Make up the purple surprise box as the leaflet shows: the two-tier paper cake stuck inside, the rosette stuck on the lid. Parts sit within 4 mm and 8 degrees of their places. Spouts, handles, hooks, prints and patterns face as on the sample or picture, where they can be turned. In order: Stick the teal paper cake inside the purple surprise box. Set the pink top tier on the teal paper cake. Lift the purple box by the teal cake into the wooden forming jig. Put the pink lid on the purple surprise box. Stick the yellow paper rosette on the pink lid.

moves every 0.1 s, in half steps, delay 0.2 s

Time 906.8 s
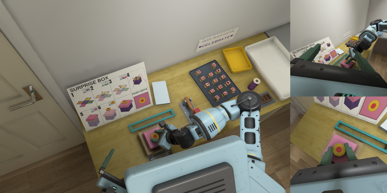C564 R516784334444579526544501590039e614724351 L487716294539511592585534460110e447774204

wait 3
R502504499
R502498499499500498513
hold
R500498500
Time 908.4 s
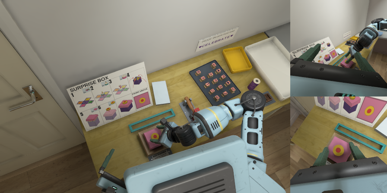C564 R517776335444579527544500590066e618720350 L487716294539511592585534460110e446774204

R522442529
R516462523
R507480512
hold
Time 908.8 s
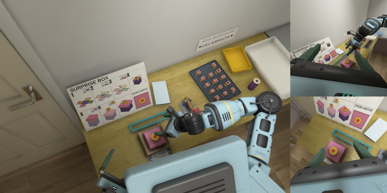C564 R523761342444579526543501590090e628715346 L487716294539511592585534460110e447774204

R500500500
hold
hold
hold
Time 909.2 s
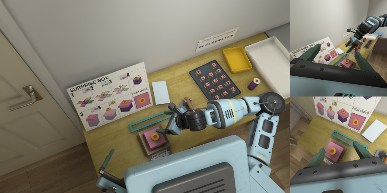C564 R524759343444579526543501590090e630715345 L487716294539511592585534460110e447774204

hold
hold
hold
hold
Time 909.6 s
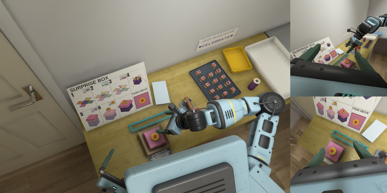C564 R524759343444579526543501590090e630715345 L487716294539511592585534460110e446774204

hold
hold
hold
hold
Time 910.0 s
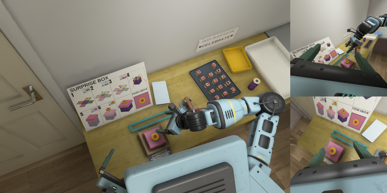C564 R524759343444579526543501590090e630715345 L487716294539511592585534460110e446774204

done
